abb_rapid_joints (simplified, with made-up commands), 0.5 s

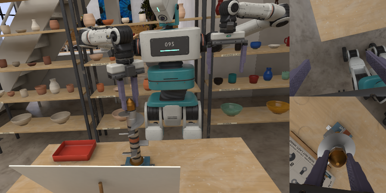R joints 108 27 -100 77 106 -91 9, 534 -151 298, 0 0 -100, -64 77 0, 39. L joints 138 64 -107 130 -58 97 -115, 300 249 358, 0 0 -100, 0 -100 0, 128. Torso joints 395. Base. Camera 1204 22 587, -92 -16 -35, -14 99 -8
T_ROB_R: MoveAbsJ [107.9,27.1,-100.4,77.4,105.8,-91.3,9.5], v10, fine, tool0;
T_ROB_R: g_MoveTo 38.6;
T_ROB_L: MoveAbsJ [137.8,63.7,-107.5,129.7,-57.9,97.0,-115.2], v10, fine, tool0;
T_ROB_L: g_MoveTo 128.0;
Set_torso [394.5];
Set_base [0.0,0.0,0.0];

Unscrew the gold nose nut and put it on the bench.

T_ROB_R: MoveAbsJ [104.7,27.4,-95.2,76.9,102.4,-94.4,-57.3], v50, fine, tool0;
T_ROB_R: g_MoveTo 29.6;
T_ROB_L: MoveAbsJ [137.8,63.6,-107.5,129.7,-57.9,96.9,-115.2], v10, fine, tool0;
Set_base [-0.2,-0.1,0.0];
